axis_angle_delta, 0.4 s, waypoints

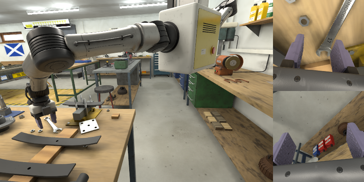R 275 -415 336, 0 0 -100, 0 -100 0, 94. L 398 623 46, 0 0 -100, 15 -99 0, 50. Base. Camera -347 710 383, 70 -65 -30, -69 -72 -4

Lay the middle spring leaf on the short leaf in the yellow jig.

right position: 0.0 0.0 0.0
left position: -14.1 6.2 2.8; rotation: 0.00 0.00 1.00 17.9; gripper: 5.6
base: 0.0 0.0 0.0
